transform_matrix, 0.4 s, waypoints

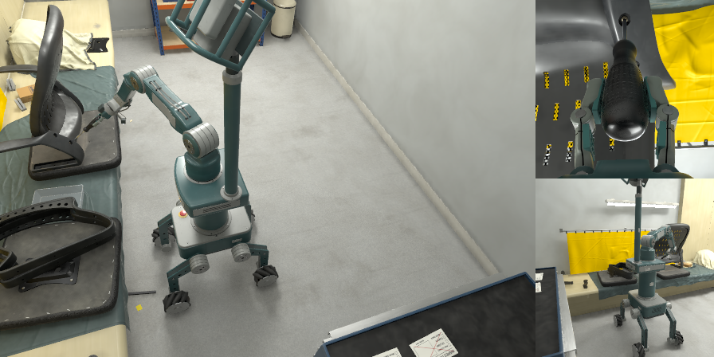R 457 -552 334, 80 -1 -60, 3 100 2, 31. Base. Camera 192 1013 1569, -28 -59 -75, -94 33 9
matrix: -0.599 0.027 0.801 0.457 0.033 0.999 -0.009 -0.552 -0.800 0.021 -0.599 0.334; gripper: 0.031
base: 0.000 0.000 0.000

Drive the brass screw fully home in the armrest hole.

matrix: -0.424 0.419 0.803 0.460 0.690 0.723 -0.013 -0.551 -0.586 0.549 -0.596 0.331; gripper: 0.000
base: 0.000 0.001 0.000
